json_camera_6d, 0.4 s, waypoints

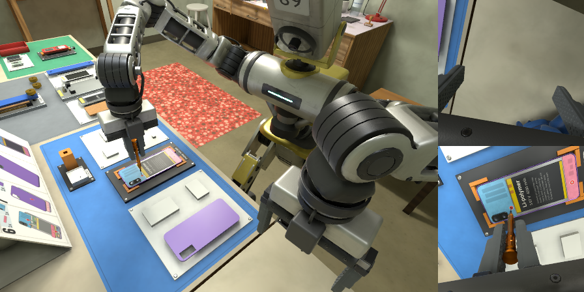R -198 15 614, -4 75 66, 83 -35 45, 13. L 113 149 361, -4 75 66, 73 47 -49, 110. Base. Camera 523, 4 -75 -66
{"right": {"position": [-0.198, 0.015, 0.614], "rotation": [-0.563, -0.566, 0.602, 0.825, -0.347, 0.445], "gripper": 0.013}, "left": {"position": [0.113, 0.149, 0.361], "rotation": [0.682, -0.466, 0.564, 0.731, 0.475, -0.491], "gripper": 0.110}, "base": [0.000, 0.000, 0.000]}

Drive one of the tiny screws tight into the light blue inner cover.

{"right": {"position": [-0.213, 0.006, 0.604], "rotation": [-0.690, -0.502, 0.522, 0.723, -0.435, 0.537], "gripper": 0.000}, "left": {"position": [0.113, 0.149, 0.361], "rotation": [0.682, -0.466, 0.564, 0.731, 0.474, -0.491], "gripper": 0.110}, "base": [0.000, 0.000, 0.000]}
